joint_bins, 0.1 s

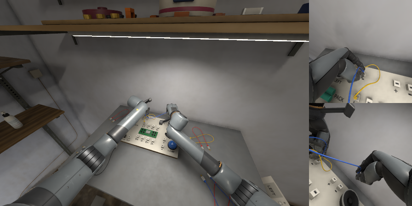R joints 26 25 -37 97 -15 -54 57, 685 -99 985, 50 2 -86, 86 3 50, 0, tips 17 37 124, 24 53 126, 6 42 121, -14 43 56. L joints 48 14 -31 64 23 -65 65, 744 61 923, 0 -41 -91, -93 -33 15, 0, tips 13 -37 123, 24 -51 124, 6 -45 64, -14 -42 57. Torso joints 701. Base. Head 0 36. Camera 138 0 1472, 81 0 -59, 0 -100 0

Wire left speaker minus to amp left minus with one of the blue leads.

128 128 128 128 128 128 128 0 128 128 128 128 128 128 128 128 128 128 128 128 128 128 128 127 128 128 129 0 128 128 128 128 128 128 128 128 128 128 128 128 128 128 128 128 128 128
